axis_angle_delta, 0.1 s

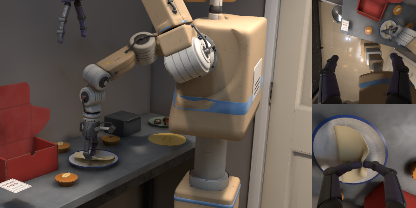R 447 -67 23, 3 1 -100, -10 100 0, 0, tips 0 -13 129, 0 4 131. L 399 155 493, 1 0 -100, 0 -100 0, 126, tips 0 75 146, 0 -74 147. Base. Camera -261 1464 681, 28 -92 -26, -95 -30 3

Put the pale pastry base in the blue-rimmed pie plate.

right position: 0.0 -0.9 2.2; rotation: 0.05 1.00 0.08 0.2; thumb: 0.0 0.6 -0.2; index: 0.0 -1.1 -0.7
left position: 0.0 0.0 0.0; rotation: 0.96 -0.27 0.10 0.1
base: 0.0 0.0 0.0
